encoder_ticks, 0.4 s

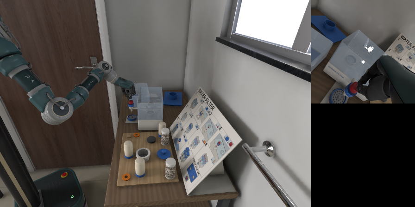R joints 21 30 -28 105 -3 -85 60, 571 -221 161, 13 -6 -99, 85 -51 14, 0, tips 14 39 125, 17 50 125, 6 43 73, -10 40 65, -21 39 59. Torso joints 793. Base. Camera 138 -1043 628, 53 70 -49, 80 -60 0
2282,2386,1731,3244,2017,1083,2727,0,14,39,125,17,50,125,6,43,73,-10,40,65,-21,39,59,793,0,0,2048

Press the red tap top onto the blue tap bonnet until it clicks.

2280,2384,1730,3229,2014,1099,2729,0,14,42,124,17,52,125,6,43,73,-10,40,65,-21,39,59,793,0,0,2048
